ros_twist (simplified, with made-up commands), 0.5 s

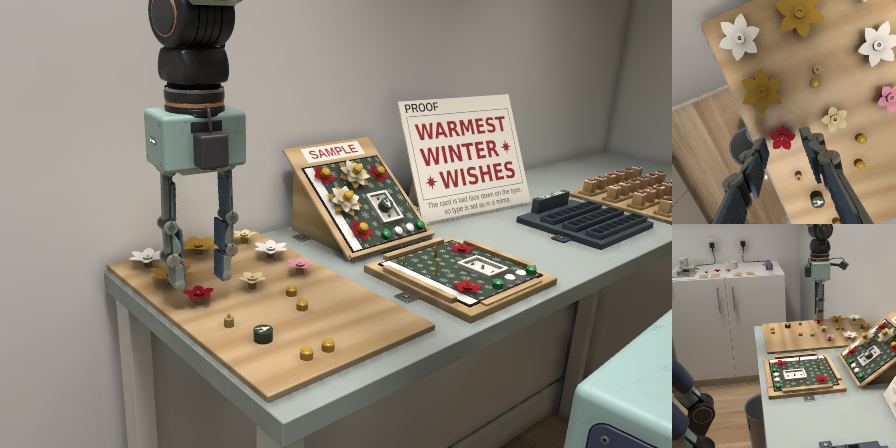R 600 40 58, 0 0 -100, -18 -98 0, 44. Base. Camera 1 422 363, 66 -67 -34, -70 -71 4

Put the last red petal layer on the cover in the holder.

twist: {linear: {x: 0.001, y: 0.002, z: -0.022}, angular: {x: 0.00, y: 0.00, z: -0.01}}
gripper: {position: 0.044}
cmd_vel: {linear: {x: 0.000, y: 0.000}, angular: {z: 0.000}}
